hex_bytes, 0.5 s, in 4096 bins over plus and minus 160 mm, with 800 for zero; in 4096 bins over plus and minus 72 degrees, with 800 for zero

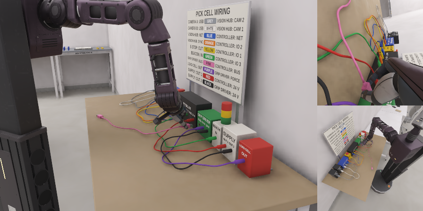R 89 370 921, 55 81 18, -24 -5 97, 5, tips 12 28 105, 13 52 106, 6 38 52, -8 36 47, -18 35 43. Base. Camera 417, -1 30 95, 100 2 0

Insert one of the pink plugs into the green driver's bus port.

7398128AC800800800FFF800800800800800800800800800800800800800800800800800800
